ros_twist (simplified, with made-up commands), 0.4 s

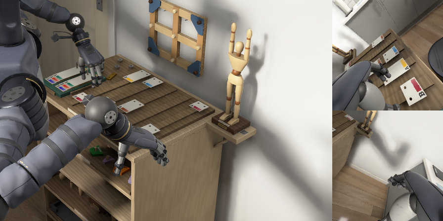R 341 -360 257, 0 0 -100, 94 34 0, 96, tips 15 -12 123, 21 106 124, 4 106 125, -13 107 122, -28 104 102. L 300 400 91, -1 0 -100, -49 87 1, 60, tips 15 -9 125, 24 -84 126, 7 -84 125, -10 -41 64, -22 -39 60. Base. Camera 126 -1453 1109, 21 82 -53, 97 -23 4

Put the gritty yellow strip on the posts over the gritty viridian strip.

right_twist: {linear: {x: 0.000, y: 0.000, z: 0.000}, angular: {x: 0.00, y: 0.00, z: 0.00}}
right_gripper: {position: 0.096}
right_thumb: {thumb_x: 0.000, thumb_y: 0.000, thumb_z: 0.000}
right_index: {index_x: 0.000, index_y: 0.000, index_z: 0.000}
right_middle: {middle_x: 0.000, middle_y: 0.000, middle_z: 0.000}
right_ring: {ring_x: 0.000, ring_y: 0.000, ring_z: 0.000}
right_little: {little_x: 0.000, little_y: 0.000, little_z: 0.000}
left_twist: {linear: {x: 0.060, y: -0.162, z: -0.070}, angular: {x: 0.00, y: 0.00, z: 0.00}}
left_gripper: {position: 0.060}
left_thumb: {thumb_x: 0.000, thumb_y: 0.000, thumb_z: 0.000}
left_index: {index_x: 0.000, index_y: 0.000, index_z: 0.000}
left_middle: {middle_x: 0.000, middle_y: 0.000, middle_z: 0.000}
left_ring: {ring_x: 0.000, ring_y: 0.000, ring_z: 0.000}
left_little: {little_x: 0.000, little_y: 0.000, little_z: 0.000}
cmd_vel: {linear: {x: 0.000, y: 0.000}, angular: {z: 0.000}}
